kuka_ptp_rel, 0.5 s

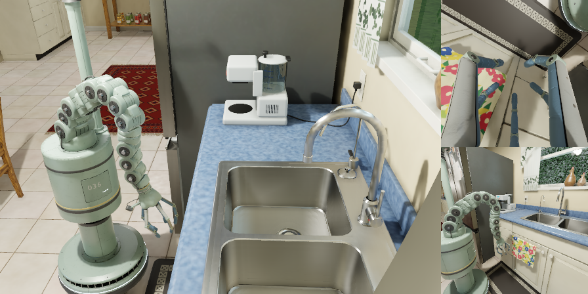R joints -13 19 -2 34 -20 -10 -74, 416 145 593, 25 21 -95, -35 93 12, 79, tips 0 -49 192, 42 -14 192, 26 36 192, -26 36 191, -42 -14 191. Torso joints 12. Camera 1551 -505 1707, -66 56 -49, 66 75 -2

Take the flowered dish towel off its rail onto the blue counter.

PTP_REL {A1 18.02, A2 6.67, A3 -8.02, A4 -1.87, A5 -3.57, A6 -9.08, A7 -6.68}
GRIP(77.6)
SET_thumb({thumb_x 0.0, thumb_y 5.9, thumb_z 0.7})
SET_index({index_x 4.5, index_y -0.6, index_z 0.2})
SET_middle({middle_x 2.6, middle_y 4.2, middle_z 0.2})
SET_ring({ring_x -2.7, ring_y 4.3, ring_z 0.2})
SET_little({little_x -4.6, little_y -0.6, little_z 0.2})
